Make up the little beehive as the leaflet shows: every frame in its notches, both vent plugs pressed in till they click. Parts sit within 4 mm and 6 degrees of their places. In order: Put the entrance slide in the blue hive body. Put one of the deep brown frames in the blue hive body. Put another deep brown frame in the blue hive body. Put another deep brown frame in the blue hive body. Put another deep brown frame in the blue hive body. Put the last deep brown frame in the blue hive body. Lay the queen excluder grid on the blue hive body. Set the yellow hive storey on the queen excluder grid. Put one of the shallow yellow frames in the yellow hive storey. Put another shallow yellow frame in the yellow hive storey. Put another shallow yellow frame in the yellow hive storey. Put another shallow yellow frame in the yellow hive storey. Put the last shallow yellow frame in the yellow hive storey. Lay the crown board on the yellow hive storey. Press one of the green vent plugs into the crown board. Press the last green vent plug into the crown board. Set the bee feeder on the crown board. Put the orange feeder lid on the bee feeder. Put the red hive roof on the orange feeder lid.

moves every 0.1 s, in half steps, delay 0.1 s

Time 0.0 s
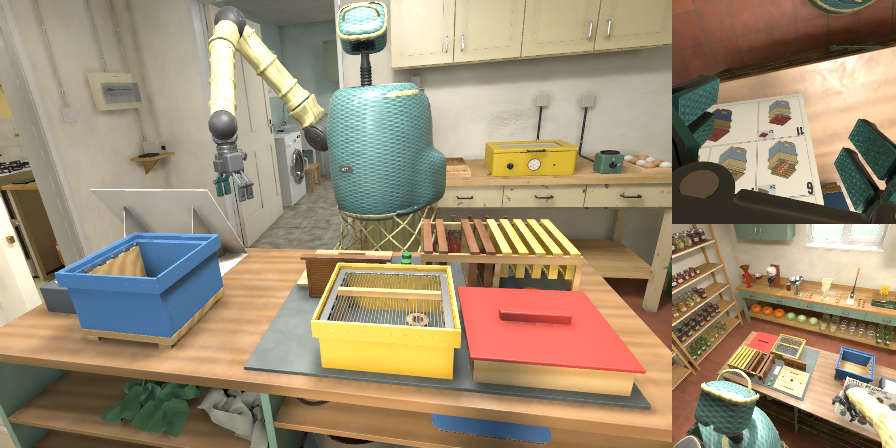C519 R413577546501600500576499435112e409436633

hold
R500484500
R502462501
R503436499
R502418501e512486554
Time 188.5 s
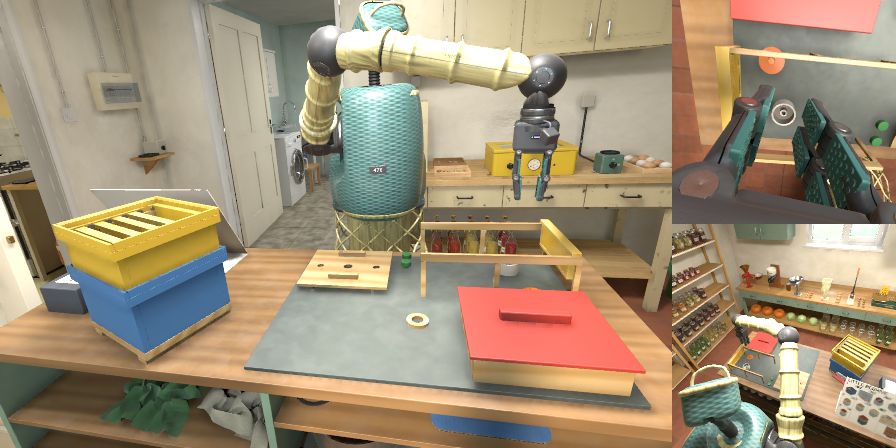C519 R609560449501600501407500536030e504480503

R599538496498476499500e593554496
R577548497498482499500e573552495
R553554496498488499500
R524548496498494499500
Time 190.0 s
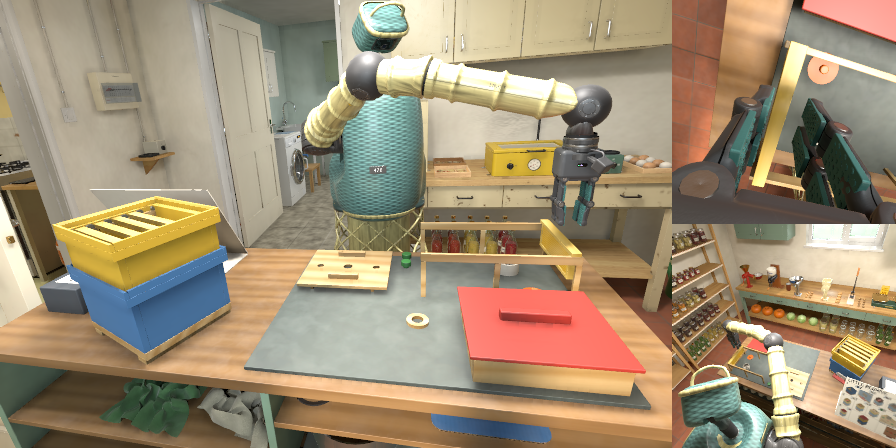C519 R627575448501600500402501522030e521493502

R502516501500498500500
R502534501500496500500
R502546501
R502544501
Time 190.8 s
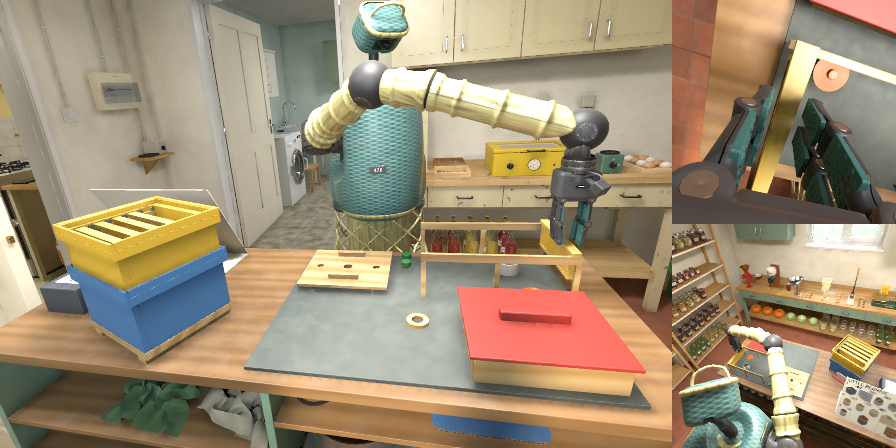C519 R628587448501600501402501520030e523499500

R500506500
hold
R499500502
R501500503500500500479
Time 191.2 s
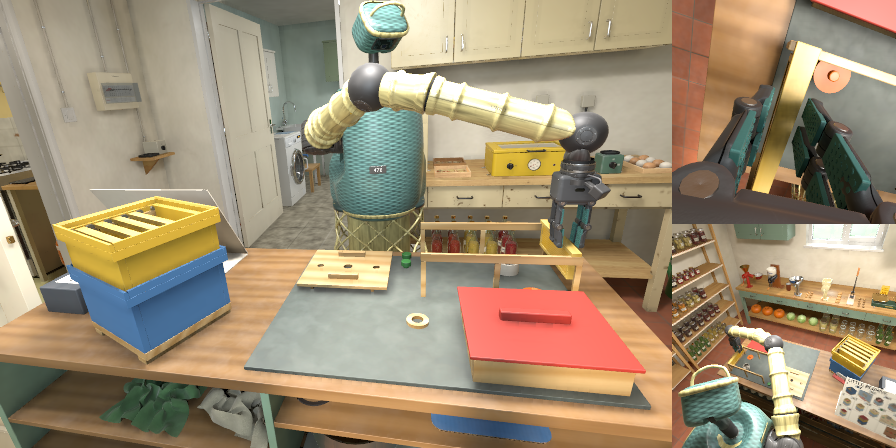C519 R628588448501600500402501520030e522500499

hold
R500502500
hold
hold
hold
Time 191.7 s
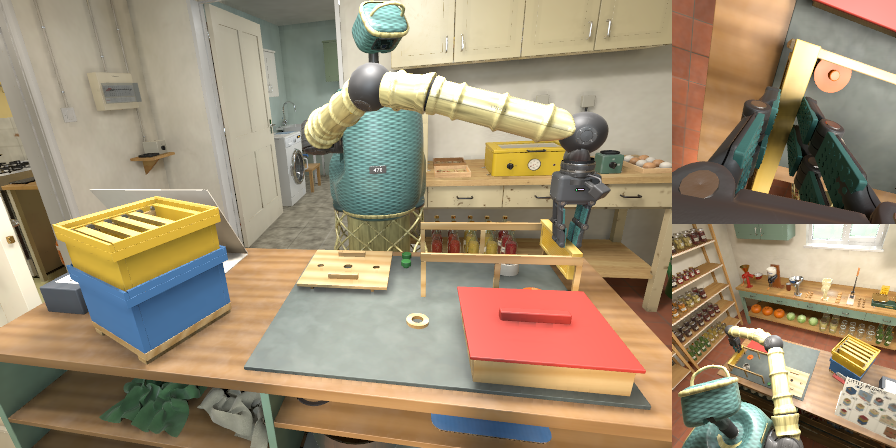C519 R628588449501600500402501520019e523500499

R500480500
R500454500
R500424500
R497408501
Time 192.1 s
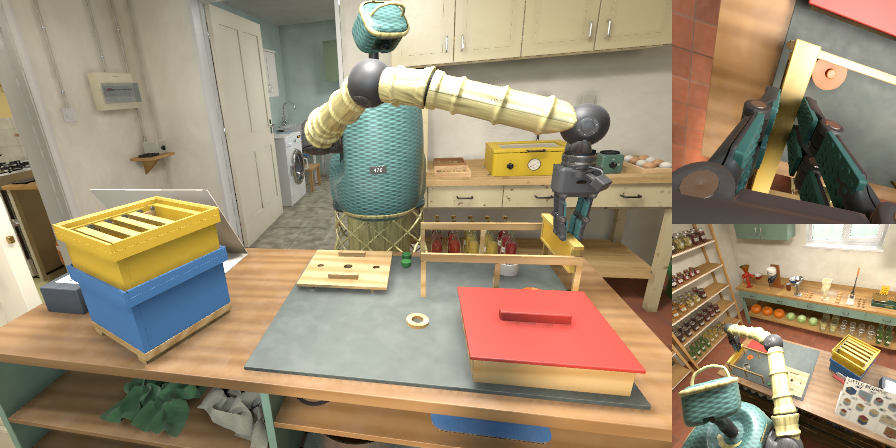C519 R628579448501600500402501520019e522495501

R490408502502502501500e485460513
R477420502502506501500e474462508
R447434504500514500500e446452505
R417444507500520500500
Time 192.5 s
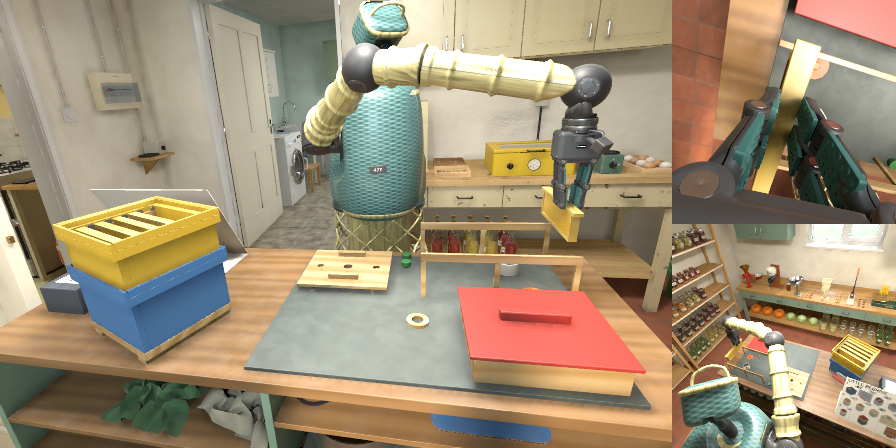C519 R622562449500600500403500525019e516485503

R396456508502524501500
R390468507502526501500
R389478509502526501500e396456508
R388480511502526501500e395462512
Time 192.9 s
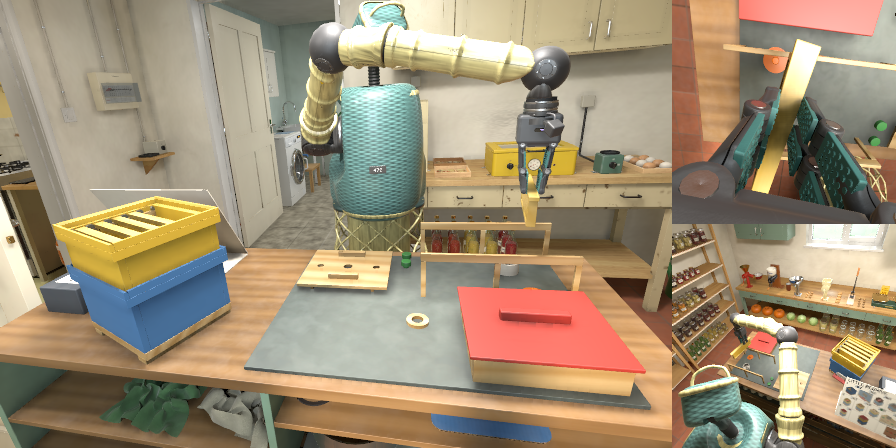C519 R600554451500600500409501542019e494473505

R387482510503526499500e401464517
R387484508502528501500e405464523
R386484507502528501500e406466526
R387482508502528501500e408470529
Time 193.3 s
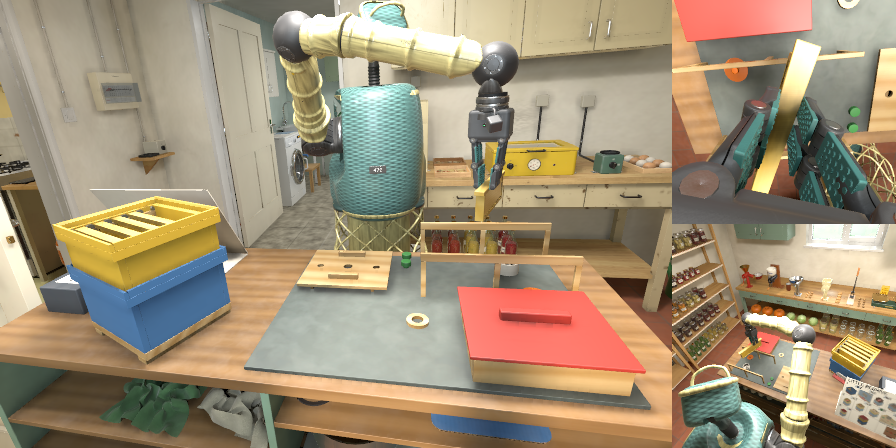C519 R576550452501600500420501559019e473465510

R387484508502528501500e408472534
R387484508502526501500e414474536
R388482506502526501500e415476539
R388482506502528501500e416480542
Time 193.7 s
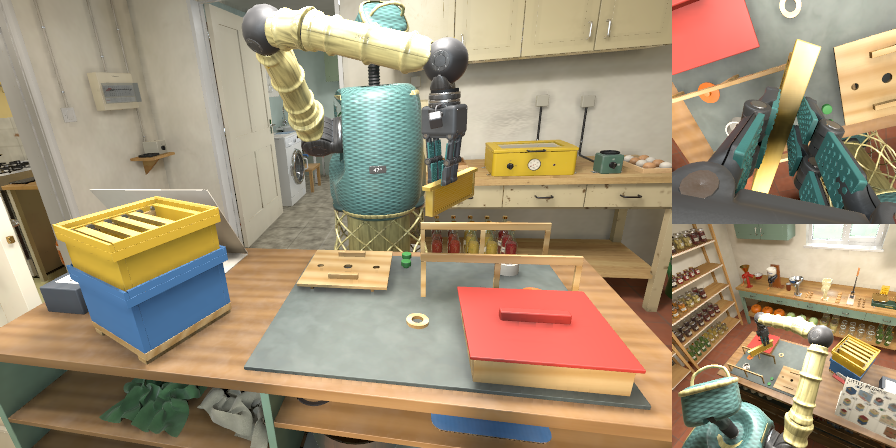C519 R552547454501600500433501574019e453459518

R387484508501528503500e417482544
R387484508501528503500e418486547
R387482508500526500500
R386482507500526500500
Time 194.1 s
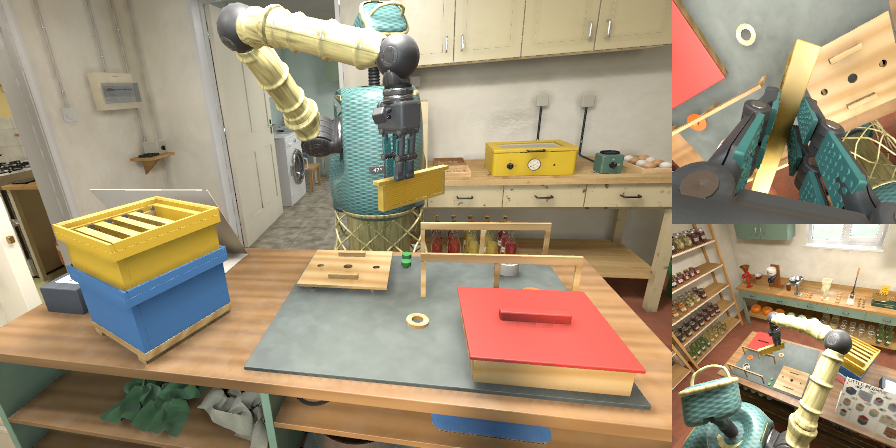C519 R528543455501600500449501586019e436456528

R386482507502528501500e427492551
R390484507501528503500e429496550
R388484506501528503500e431498551
R388482506502526501500e434500555
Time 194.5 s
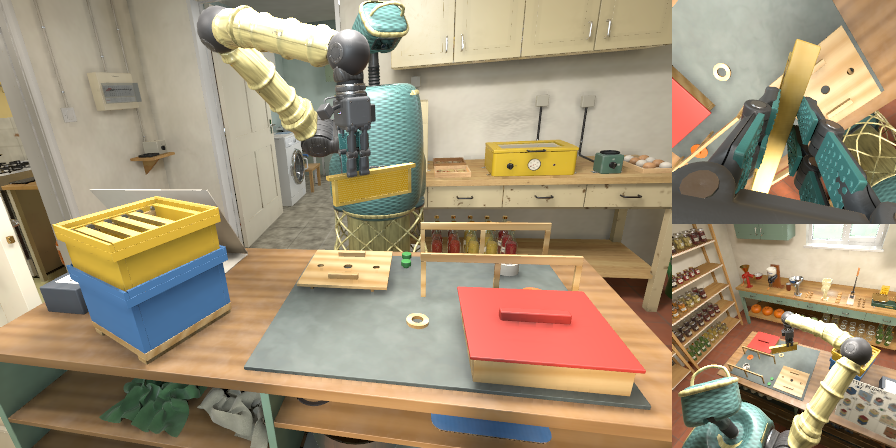C519 R503540457500600500468500595019e420455539

R387482508500526500500e436504556
R389484509499528502500e438504555
R389482509501528503500e441506554
R390482507502526501500
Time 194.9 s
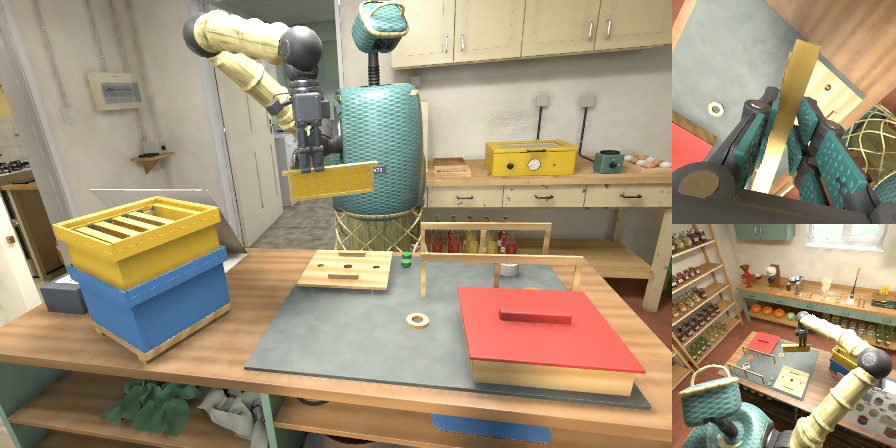C519 R479536458501600500488501599019e406456552

R388484506502526501500
R388482506499528502500
R388482506499528502500e453516551
R389482509501526503500e453520546
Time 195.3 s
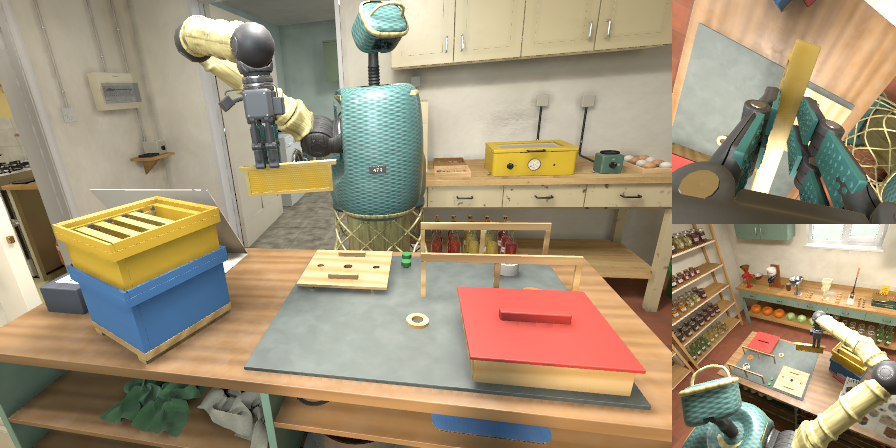C519 R455532460501600499508501600019e395459563

R388484506502526501500e459518545
R388484506500528500500e463514544
R390482507499528502500e466516544
R389480509501526503500e468518540
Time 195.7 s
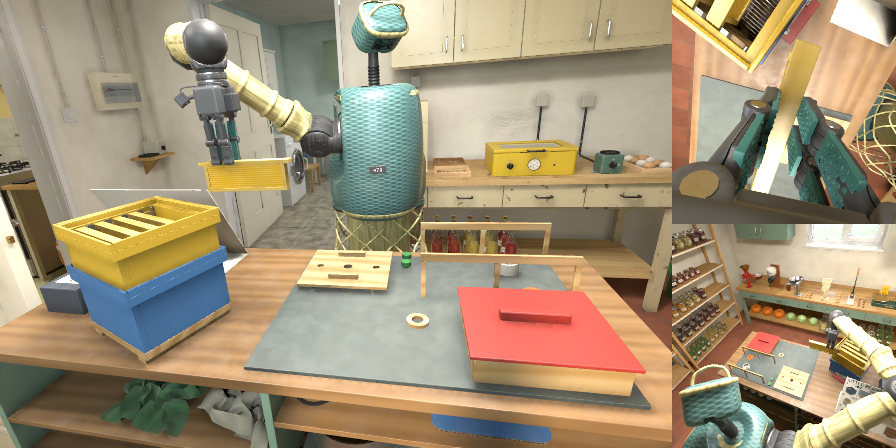C519 R431529461501600499527500596019e386463573

R389484509501526503500e472518535
R390488507501528503500e473518534
R390492507499528502500
R394498509500526500500
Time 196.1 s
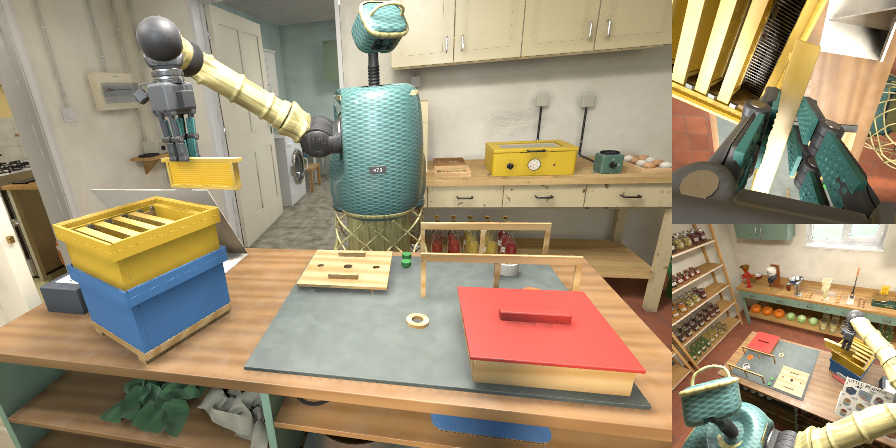C519 R407526463500600499546500589019e380467580

R410512508500522500500
R431524505501516503500
R459528503501510503500e487518505
R482526500
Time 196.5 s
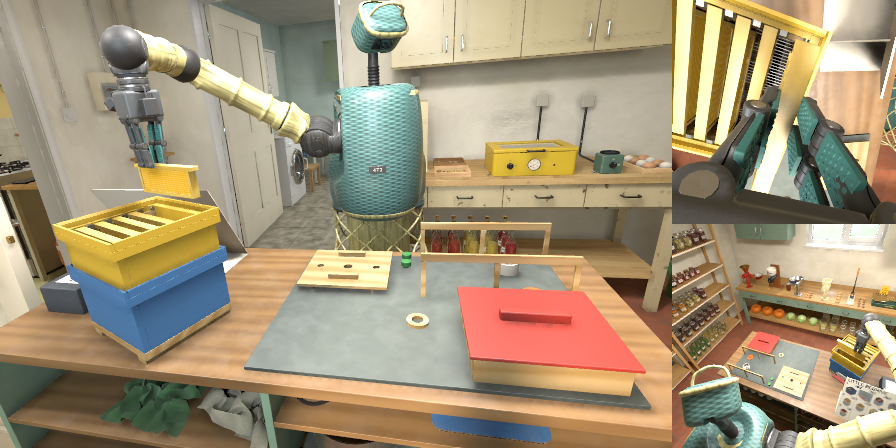C519 R392530464501600500557500582019e376471584

R496516500
R500504500
hold
hold
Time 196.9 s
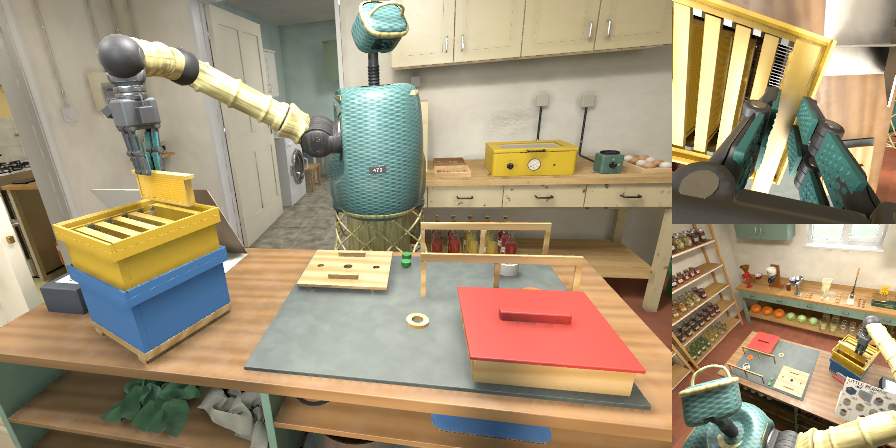C519 R391533464500600500557500582019e375472584

hold
R503498499
R504498500
hold
hold
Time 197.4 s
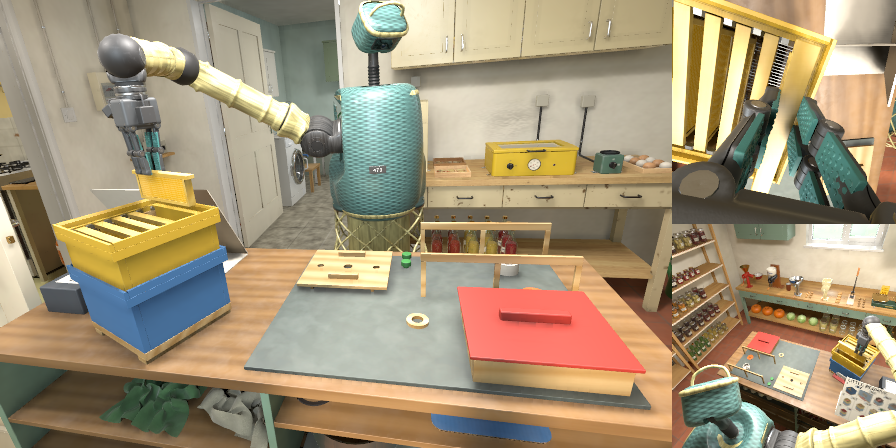C519 R391533464500600500557500582019e375472583

hold
R502510501500502500500
R502526501
R502546501498502499500
R502560501e485524499
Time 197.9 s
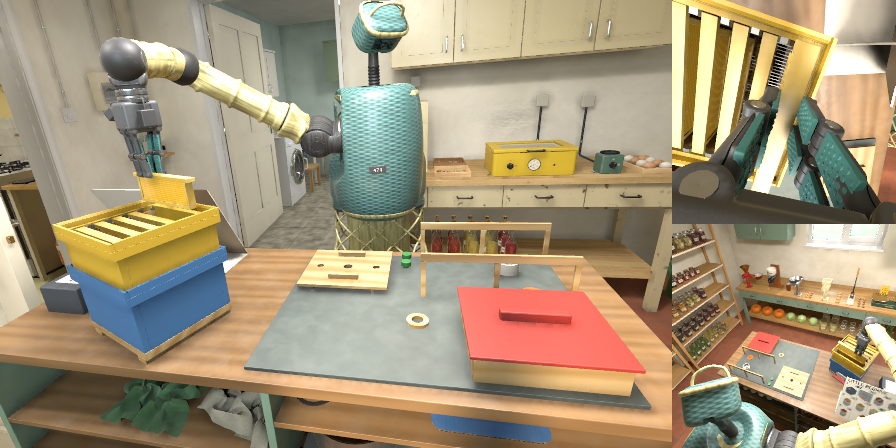C519 R391537464500600500558500582019e374474583

R502564501e486526498
R502562501e489522495
R502546501e491518496
R502534501
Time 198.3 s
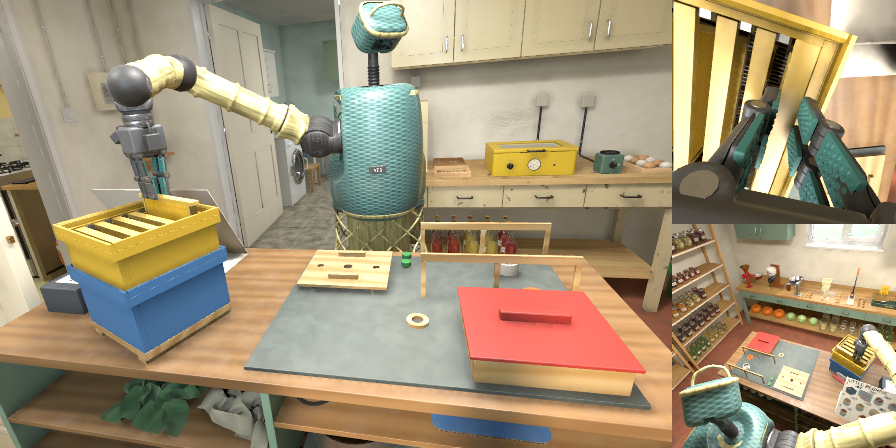C519 R391550464501600499558500581019e372478582

R501524503
R502518501500500500510
R502508501500500500505
R502502501
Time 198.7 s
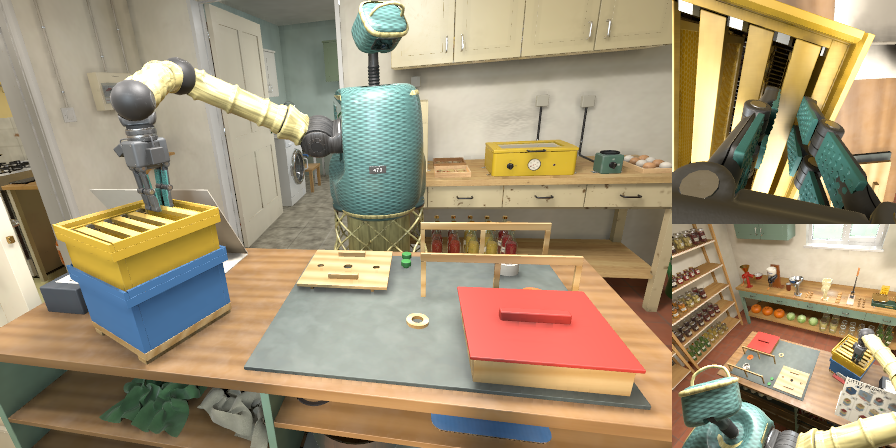C519 R391555464501600499558500581025e371479582

R502500501
hold
hold
R502476501
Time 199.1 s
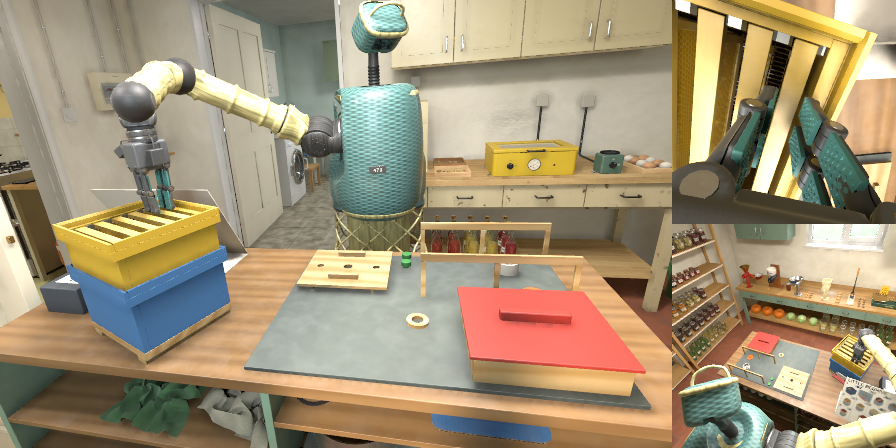C519 R391555464501600499558500581024e371479582

R504450500
R515436501e509480504
R532442502500496500500e511480501
R559464502500492500500e516478494
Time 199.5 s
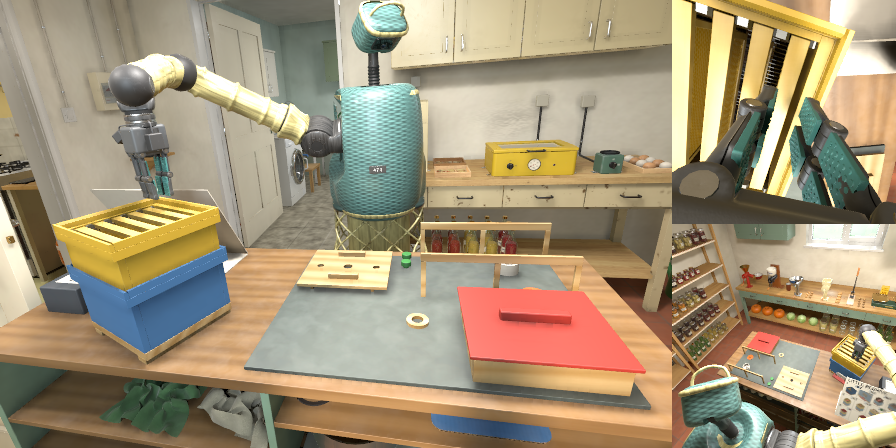C519 R394544464501600499557500582024e373476583

R585488503502490501506e519476487
R602508504502490501500e521478479
R605520504500490500500e520480476
R604530505500488500500e520484472
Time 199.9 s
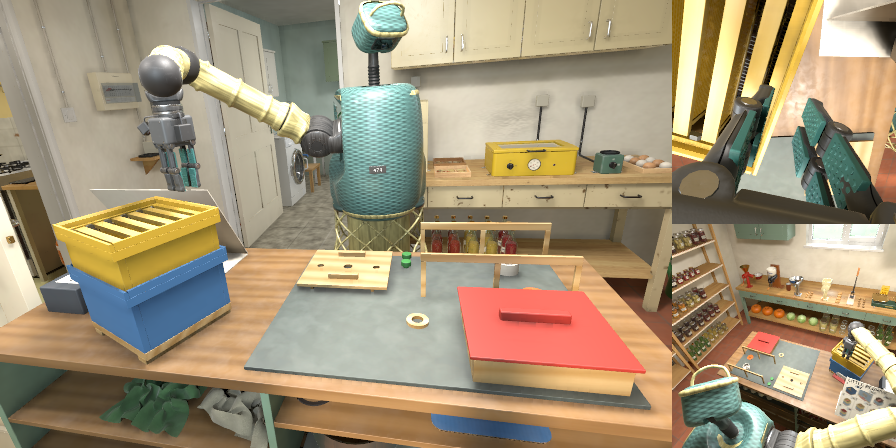C519 R414545465500600500551500586030e378471579

R604536505500488500500e523486467
R607540504501488498500
R605540504499490497500
R602540504499490497500e529486458
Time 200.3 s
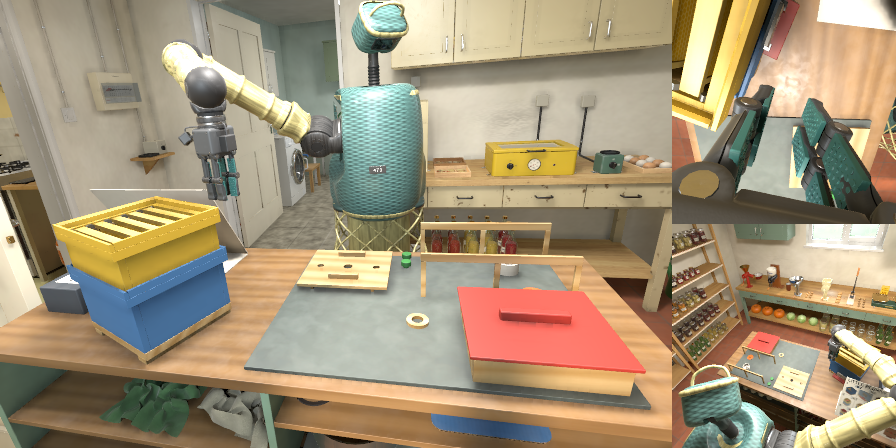C519 R436553466500600500544500590030e384467571

R601540506499488497500e531490455
R601542506501488498500e535490450
R601542506500490500500e540490448
R604542505498490499500e545488444
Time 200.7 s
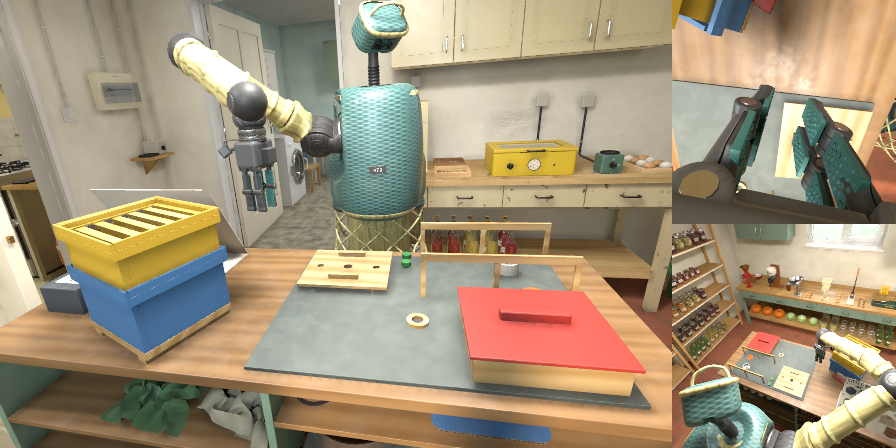C519 R458562468500600500536500593030e392464560

R602542504499488497500e547490443
R599546505501488498500e551494440
R598550505501490498500e554498439
R593554505499490497500e554502437
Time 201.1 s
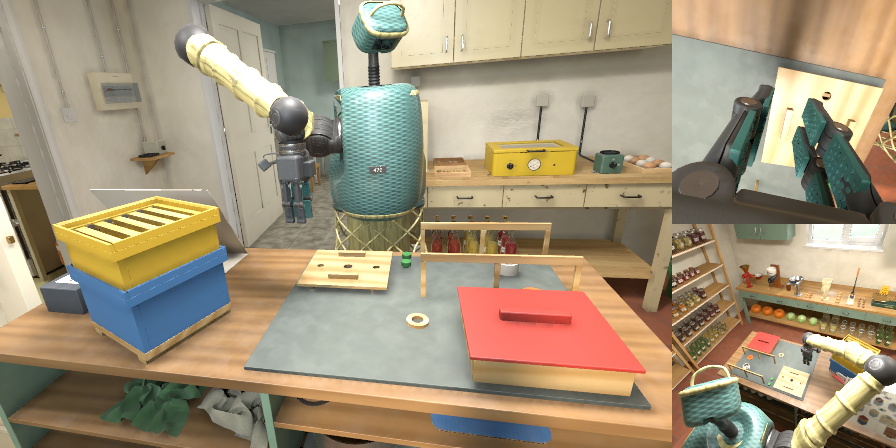C519 R479572469500600500528500596030e404462547

R589560505498490499500e555506436
R580568505498492499500
R568576501499494497500
R542574500499496497500
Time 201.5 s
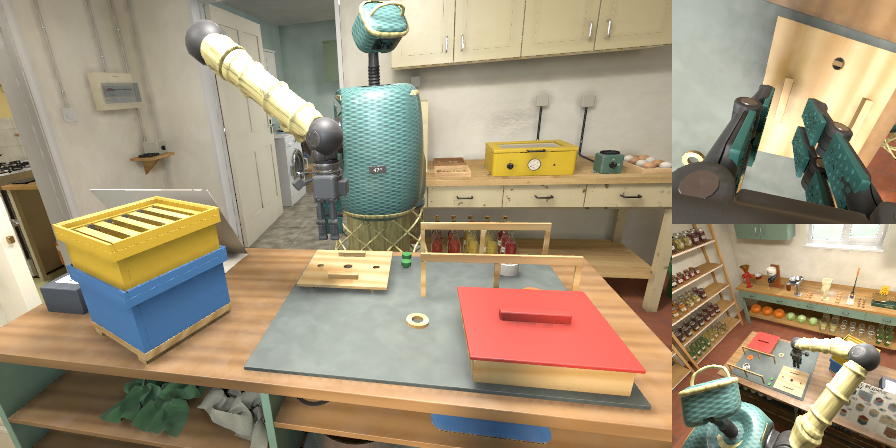C519 R496586470500600500522500597030e417463533

R518568500e521528461
R504552500500498500500e508526473
R500536500
R502518501
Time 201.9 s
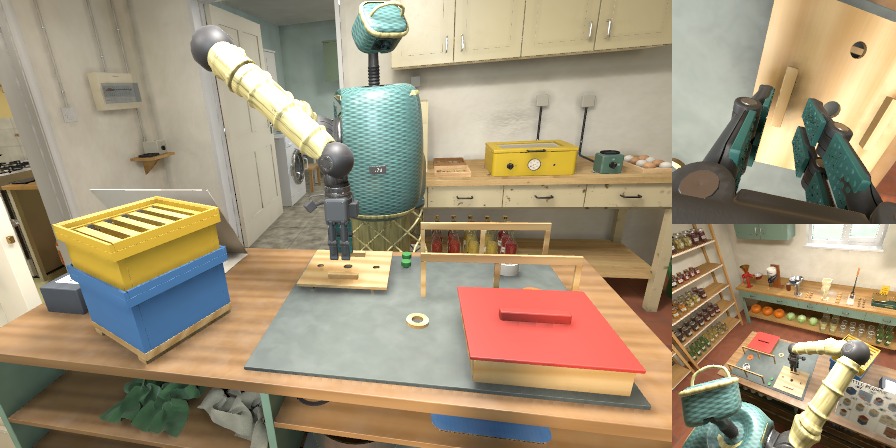C519 R499598470500600501521499598030e420468527

R502504501
hold
hold
hold
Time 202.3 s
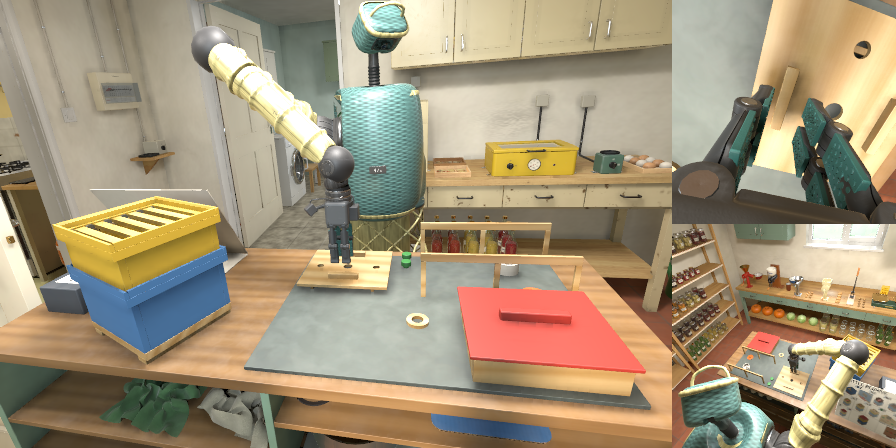C519 R499599470500600500521500598030e420468526

hold
R500516500
R498534499498502499500
R499546497
R500546500
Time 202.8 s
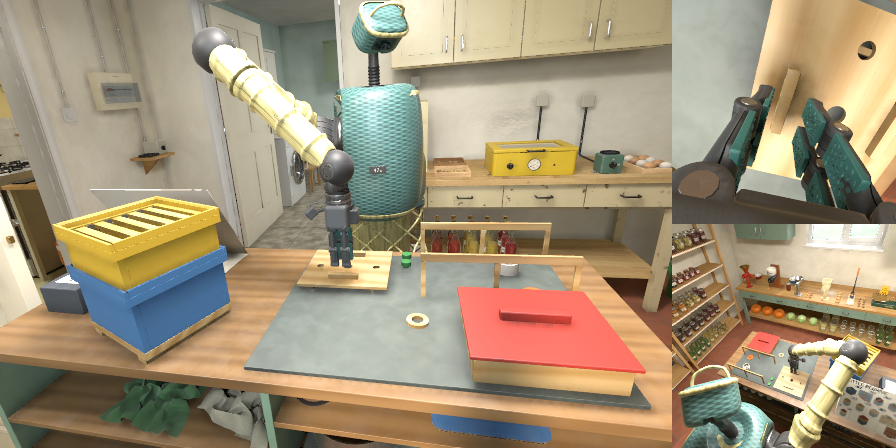C519 R499603470501600500522500598030e422470524

R500536500e502522481
R500524500e497518488
R500518500e500510491
R502514501e503506493
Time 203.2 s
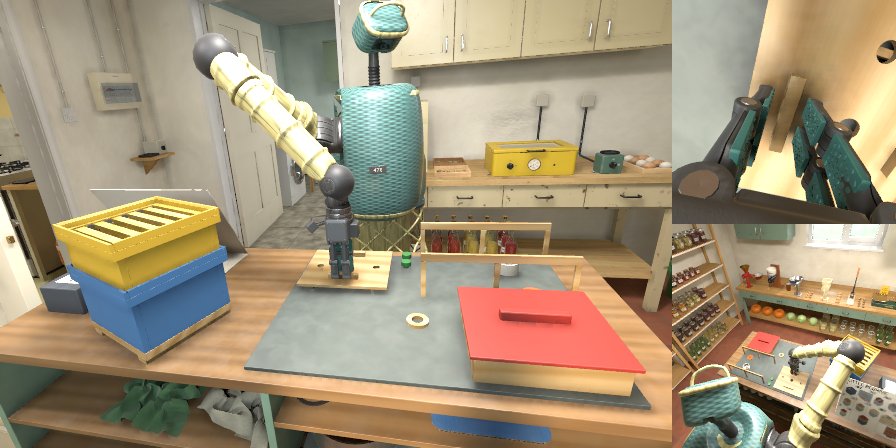C519 R498611470501600500522500598030e422474521

Re502502496
hold
hold
R500500500500500500476
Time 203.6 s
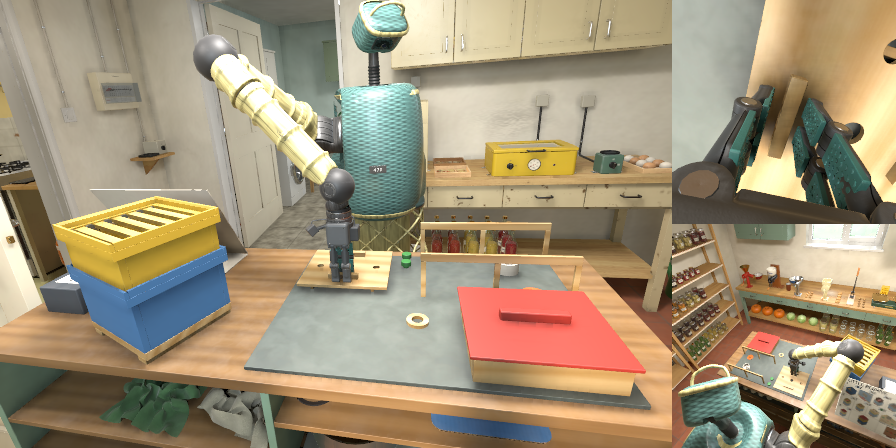C519 R499612470501600500522500598030e423474520

R500502500
hold
hold
hold
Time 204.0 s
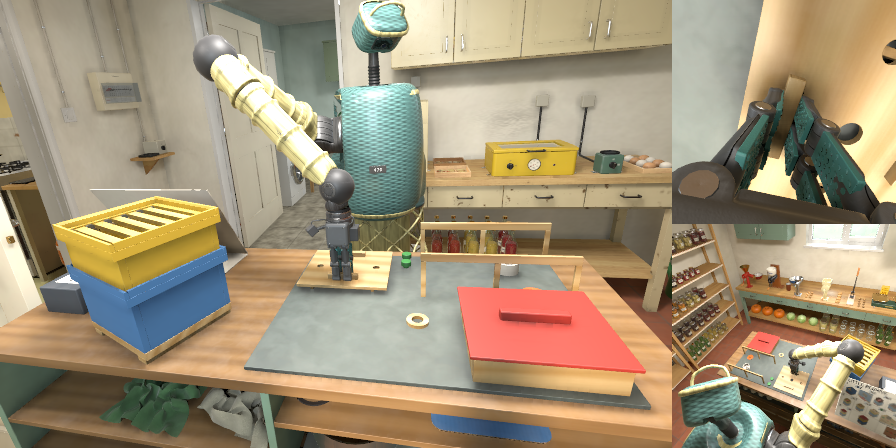C519 R498612470501600500522500598014e423475520

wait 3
R502480501
R502454501
R502424501
R502406501503500499500e477466542
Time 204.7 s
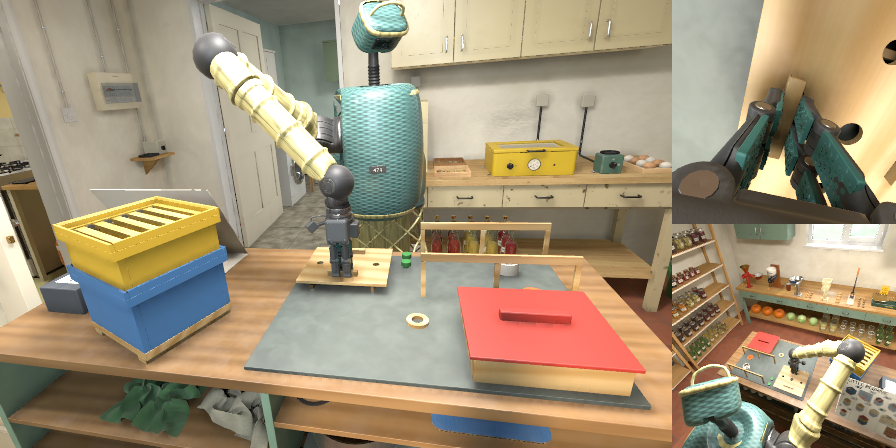C519 R498606470501600499522501598014e421470524

R500394500e473466547
R500390500e476464551
R502390501e481464549
R502390501e485466546
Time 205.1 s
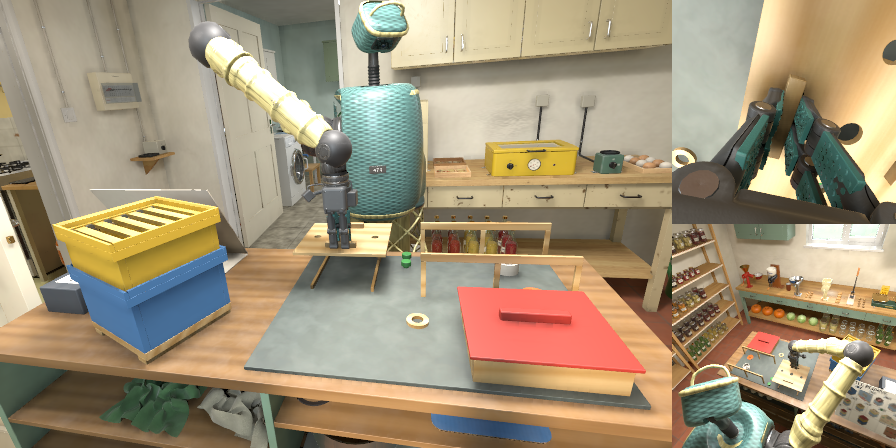C519 R498584470501600500521500598014e416462535

R503390499e488466543
R499392497e489470541
R485406495e483478541
R468416489500504500500e477486538
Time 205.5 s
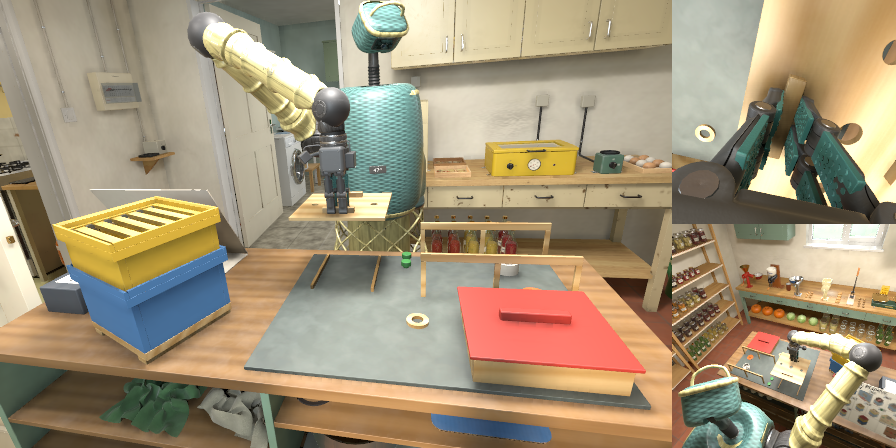C519 R498561470501600500521500598014e413455544

R441434480502506501500e467498537
R417446469503508499500e459508536
R405462466503510499500e456516532
R401472466500510500500e458516527
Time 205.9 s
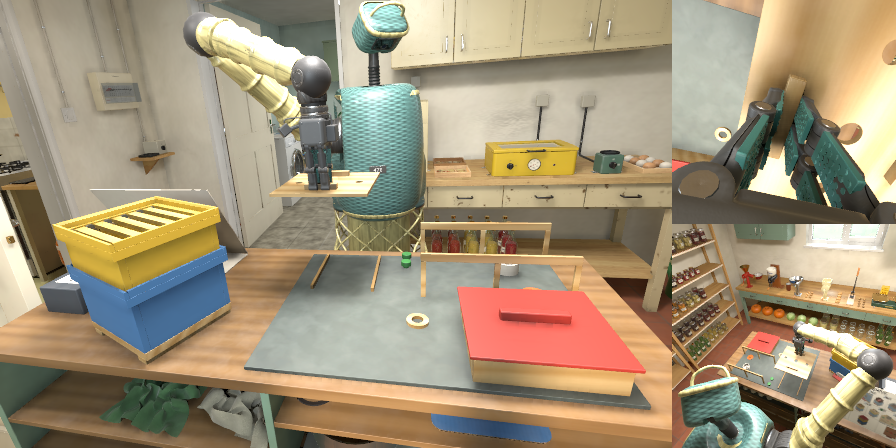C519 R484548465502600500526499597014e405457552

R399478465499510502500e462518524
R399482465501510503500e466520519
R399488465502510501500e469522514
R397490464502510501500e470522512
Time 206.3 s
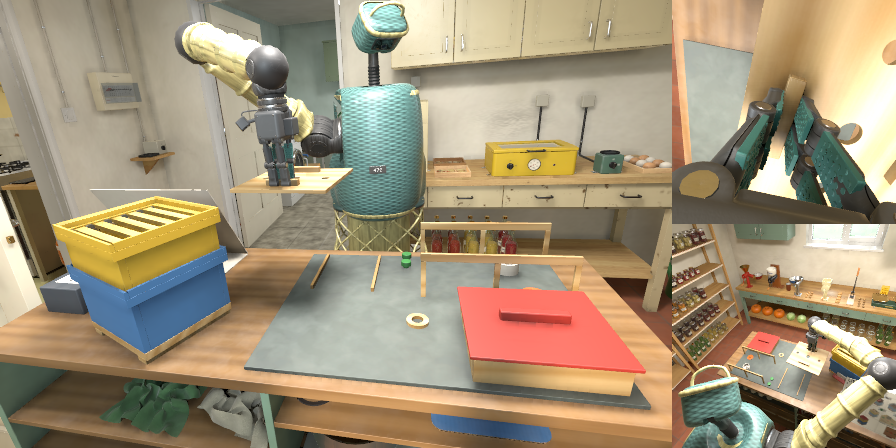C519 R462543457501600500533499595014e397461557

R397490464502510501500
R397490464500510500500
R400490463499510502500
R397488464501512503500e482520500
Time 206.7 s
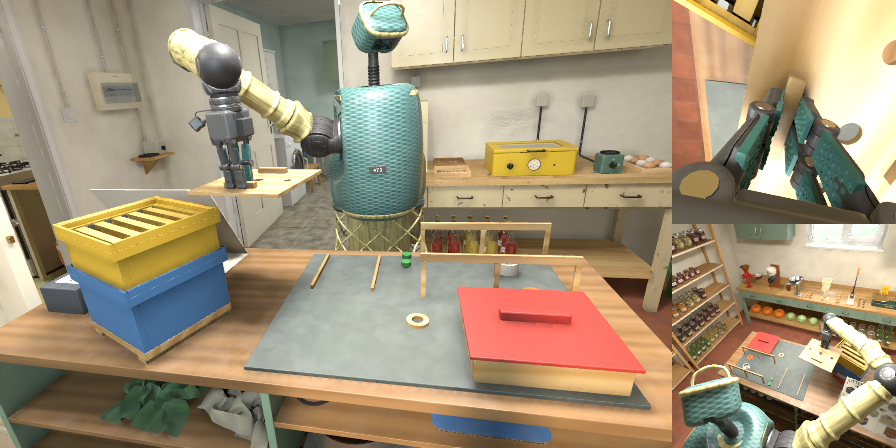C519 R440542449502600501539499592014e392465559

R399490465501510503500e485524495
R400490463500510500500e488522492
R399490465500510500500e492518489
R399488465499510502500e494518484
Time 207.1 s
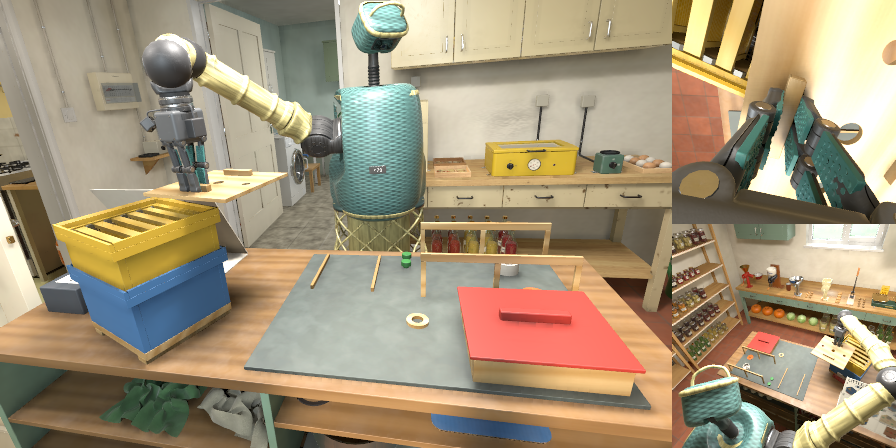C519 R418539441502600501546498589014e389470557

R399492465501510503500
R400494463502510501500
R402500464500510500500
R405508466499510502500e501528470
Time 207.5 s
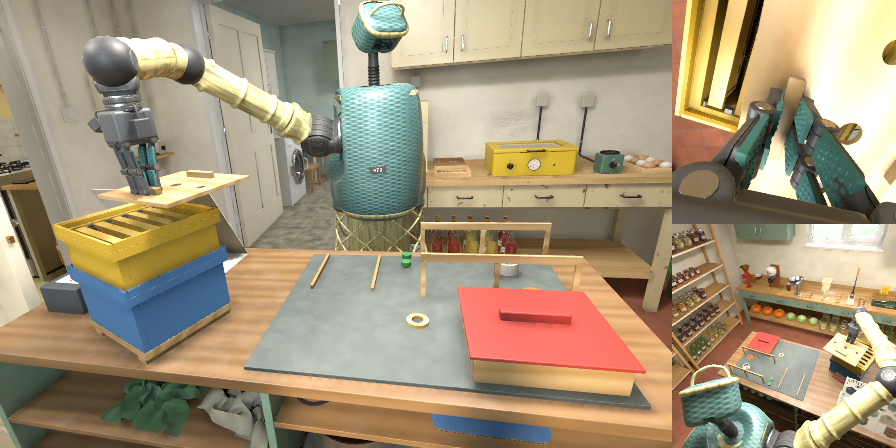C519 R396538434502600502552497585014e389475552

R420518473501508503500e500532471
R441528479501506503500
R468530487499504502500
R487526496
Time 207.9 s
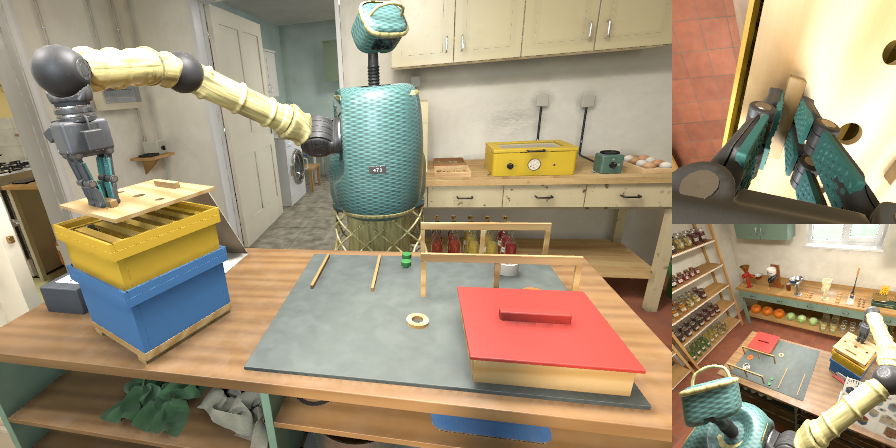C519 R380543428502600502557497582014e388480547

R497512501
R503502499
hold
hold
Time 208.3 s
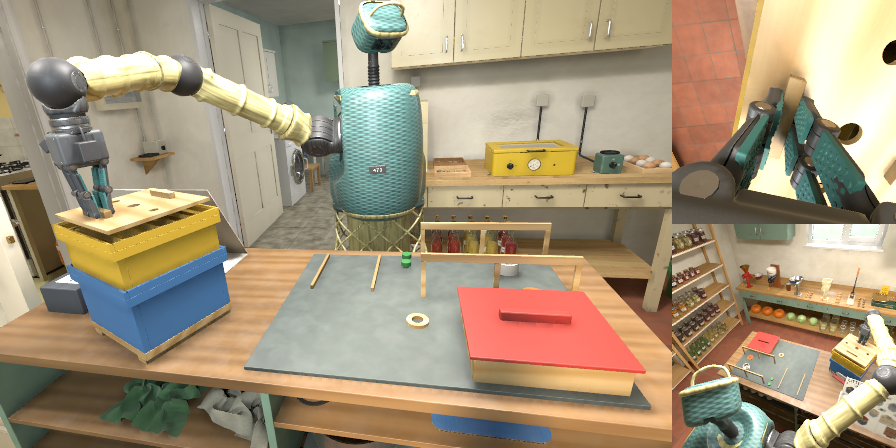C519 R379546428501600501557498582014e388481547

R504506502
R504512502
R504516502
R504516502
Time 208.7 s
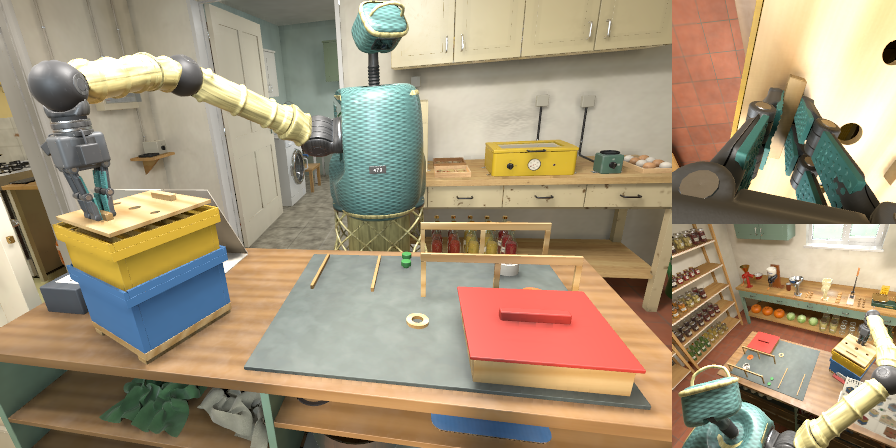C519 R379548428501600501557499582014e388482547

R504516502
R502514501
R502514501
R502514501500500500514
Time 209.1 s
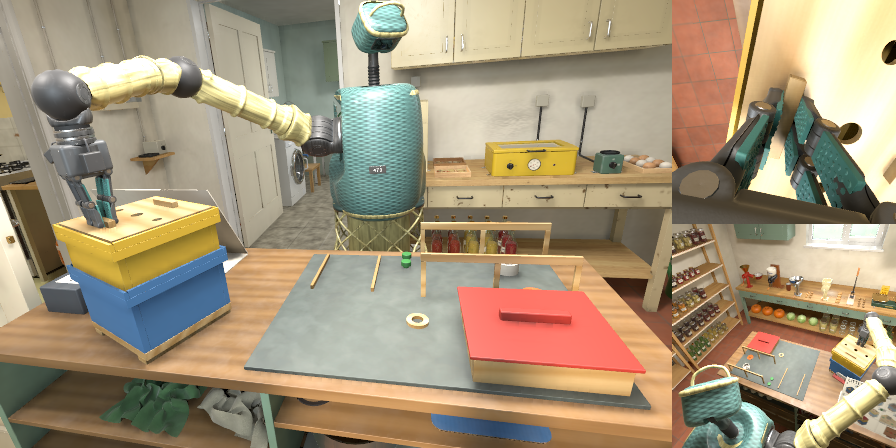C519 R379552428501600501557498582014e387483547

R502508501
hold
hold
hold
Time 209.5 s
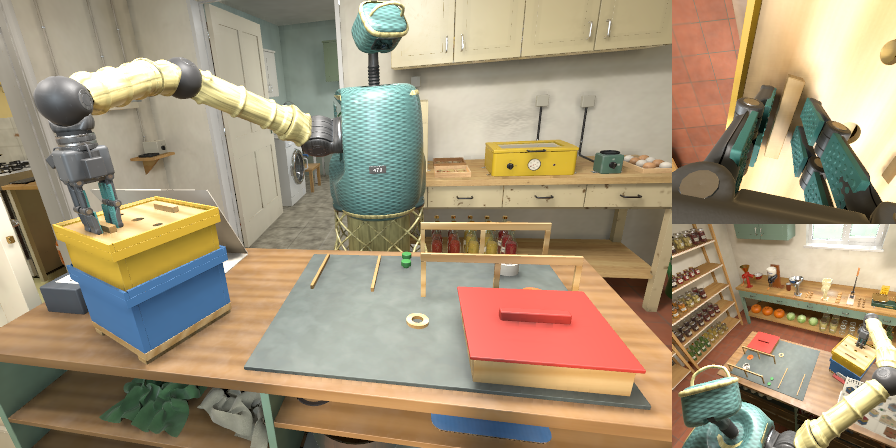C519 R379554428501600501557499582028e387483547

hold
R502474501
R502448501
R506426501e509480504
R513422504499502502500e510478507
